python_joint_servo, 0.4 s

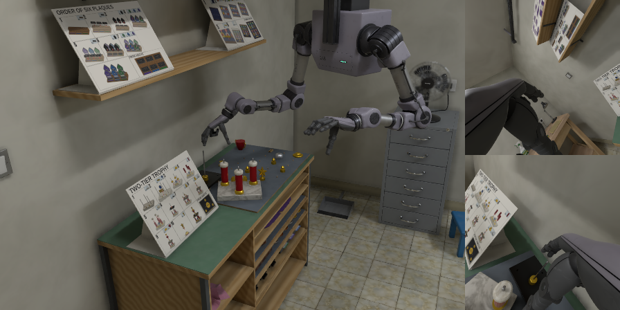R joints -6 16 105 3 -62 40, 468 -371 238, 11 17 -98, 87 -49 1, 96, tips 15 -12 123, 26 106 124, 5 106 125, -11 40 66, -27 38 59. L joints -30 12 136 0 -20 0, 421 286 427, 76 4 -65, -65 20 -73, 96, tips 15 12 123, 26 -105 124, 5 -106 125, -16 -106 122, -40 -102 103. Torso joints 681. Base. Camera 1408 1337 975, -48 -79 -38, -85 53 -4
right.servo_j([-0.101, 0.288, 1.837, 0.059, -1.083, 0.694])
right.gripper.move(0.096)
right.move_thumb(0.015, -0.012, 0.123)
right.move_index(0.026, 0.106, 0.124)
right.move_middle(0.005, 0.106, 0.125)
right.move_ring(-0.011, 0.040, 0.066)
right.move_little(-0.027, 0.038, 0.059)
left.servo_j([-0.523, 0.211, 2.375, 0.001, -0.353, 0.003])
left.gripper.move(0.096)
left.move_thumb(0.015, 0.012, 0.123)
left.move_index(0.026, -0.105, 0.124)
left.move_middle(0.005, -0.106, 0.125)
left.move_ring(-0.016, -0.106, 0.122)
left.move_little(-0.040, -0.102, 0.103)
torso.move(0.681)
base.move(0.000, 0.000, 0.000)

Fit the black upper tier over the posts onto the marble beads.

right.servo_j([-0.100, 0.281, 1.837, 0.057, -1.083, 0.693])
right.move_index(0.025, 0.106, 0.124)
left.servo_j([-0.525, 0.225, 2.369, -0.023, -0.346, 0.034])
base.move(-0.015, -0.053, -0.001)
